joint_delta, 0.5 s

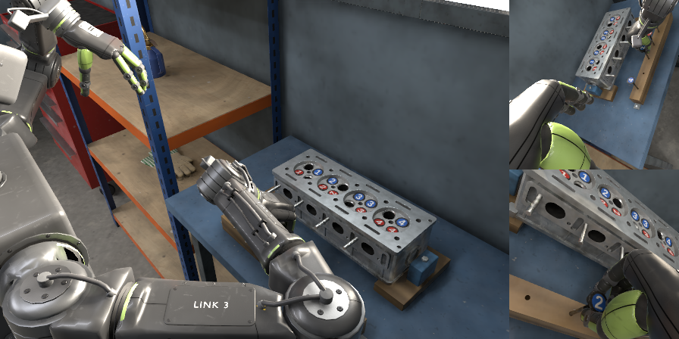R joints 85 44 -86 128 50 -94 90, 440 -136 99, -1 -1 -100, 99 -15 -1, 0, tips 15 38 124, 16 58 124, 6 43 72, -10 40 63, -21 39 57. L joints 104 57 -39 124 113 -104 38, 294 189 372, -1 -1 -100, -77 63 0, 96, tips 15 12 123, 21 -106 124, 4 -106 125, -13 -107 122, -28 -104 102. Torso joints 347. Base. Camera 75 -607 718, 46 66 -60, 79 -61 -6

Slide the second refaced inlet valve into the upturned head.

R522499522499534483489501t501505498i500495499m500500495r500500495l500500497 B500500500
